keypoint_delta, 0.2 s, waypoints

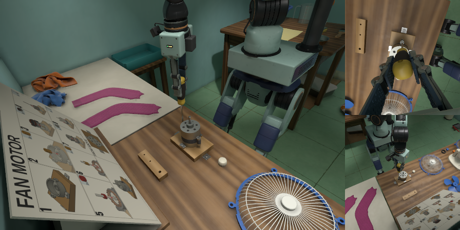R -7 335 558, -1 100 1, 42 0 91, 31. Base. Camera 1338, -6 63 78, 100 10 0

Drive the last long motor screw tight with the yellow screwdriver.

R498502499490500524514500478 B500500500
